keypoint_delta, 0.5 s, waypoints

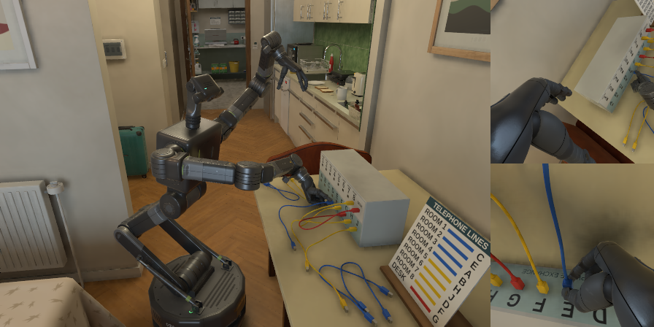R 337 712 1207, 82 11 -57, -6 99 11, 0, tips 15 37 124, 16 57 125, 7 45 63, -10 42 56, -22 42 51. L 202 291 1500, 0 100 0, -91 0 40, 96, tips 15 12 123, 21 -106 124, 4 -106 125, -13 -107 122, -28 -104 102. Base. Camera 1557, -1 40 92, 100 2 0

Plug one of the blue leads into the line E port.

R507500502500495499499504500t504528487i505472486r500500500l501499500 L500500501 B500500500
